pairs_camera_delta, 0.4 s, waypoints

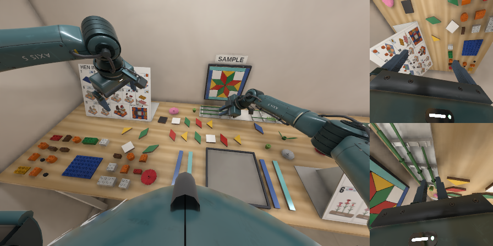R 212 -65 732, -46 25 85, -12 94 -33, 22. L -228 -93 444, -27 39 88, -54 70 -47, 110. Base. Head 0 46. Camera 537, 0 -70 -72

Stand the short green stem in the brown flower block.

R: position x=-29 y=+10 z=+38 rotation rx=+0.0 ry=-0.3 rz=-0.4 grip=-7 | L: position x=+0 y=+0 z=+0 | base forward=+0 left=+0 turn_left=+0.0
